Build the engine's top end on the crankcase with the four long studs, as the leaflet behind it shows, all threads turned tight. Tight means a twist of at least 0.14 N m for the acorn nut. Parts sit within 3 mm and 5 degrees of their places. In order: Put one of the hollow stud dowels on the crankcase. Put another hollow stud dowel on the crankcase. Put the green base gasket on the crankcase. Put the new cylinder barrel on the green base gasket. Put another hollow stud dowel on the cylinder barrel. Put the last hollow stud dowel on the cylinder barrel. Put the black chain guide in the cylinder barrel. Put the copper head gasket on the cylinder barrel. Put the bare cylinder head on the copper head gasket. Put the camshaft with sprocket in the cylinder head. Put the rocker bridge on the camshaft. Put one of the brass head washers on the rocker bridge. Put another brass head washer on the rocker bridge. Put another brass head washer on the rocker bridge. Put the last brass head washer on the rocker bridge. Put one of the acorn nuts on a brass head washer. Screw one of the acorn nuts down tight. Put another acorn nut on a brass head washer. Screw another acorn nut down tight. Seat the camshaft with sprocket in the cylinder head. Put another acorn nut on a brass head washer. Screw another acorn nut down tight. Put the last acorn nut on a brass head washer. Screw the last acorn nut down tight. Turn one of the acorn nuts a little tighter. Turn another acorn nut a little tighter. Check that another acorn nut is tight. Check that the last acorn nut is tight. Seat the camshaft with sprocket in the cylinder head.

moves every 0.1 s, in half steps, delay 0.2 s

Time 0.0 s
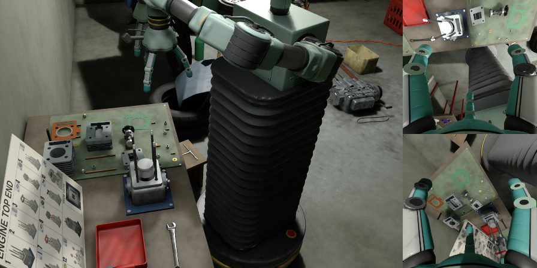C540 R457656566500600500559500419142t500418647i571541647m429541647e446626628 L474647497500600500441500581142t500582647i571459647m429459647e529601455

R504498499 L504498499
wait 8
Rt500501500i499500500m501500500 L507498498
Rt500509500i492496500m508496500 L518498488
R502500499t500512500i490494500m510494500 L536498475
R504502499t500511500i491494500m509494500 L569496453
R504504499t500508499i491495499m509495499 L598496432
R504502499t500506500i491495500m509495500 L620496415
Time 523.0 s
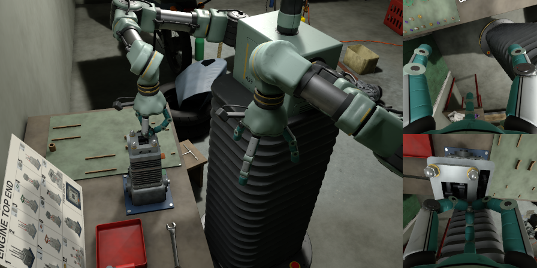C540 R467686476500600500522500598010t500487633i512507633m489507633e445621543 L536647410500600500449500586142t500582647i571459647m429459647e595610380

R502496502500516502500t500524478i471483464m529483464
R502496502500530500500
R502496502500540500500
R502496502500544500500
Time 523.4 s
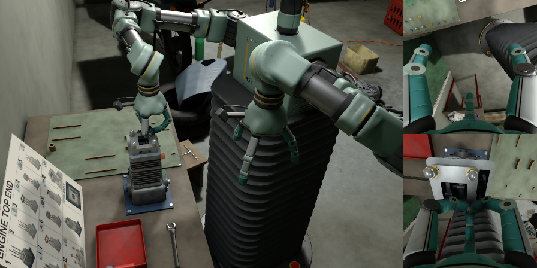C540 R467686476500600500525500597008t500489632i510506632m490506632e445621543 L536647410500600500449500586142t500582647i571459647m429459647e595610380

R502496502500546500500
R501496504500544500500
R501496504500534500500
R501496504500524500500
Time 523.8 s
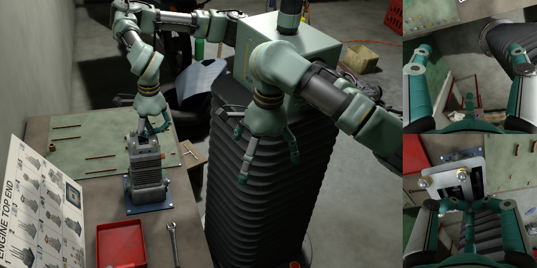C540 R467686476500600500549500587008t500489632i511506632m490506632e444623543 L536647410500600500449500586142t500582647i571459647m429459647e595610380

R502496502498518500500
R502496502498516500500
R501498504500496500500
hold
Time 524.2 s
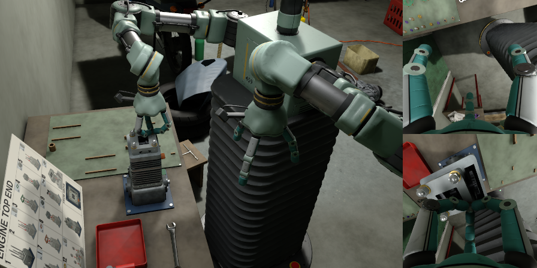C540 R467686476500600500564499577008t500489632i511506632m490506632e444624543 L536647410500600500448500586142t500582647i571459647m429459647e595610380

hold
hold
hold
R502496502500510500500
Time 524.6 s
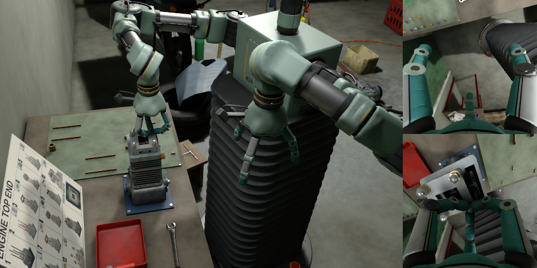C540 R467686476500600501562499578008t500489632i510506632m490506632e444624543 L536647410500600500448500586142t500582647i571459647m429459647e595610380

R502496502500518502500
R502496502500524502500
R502496502498522500500
R502496502498516500500
hold
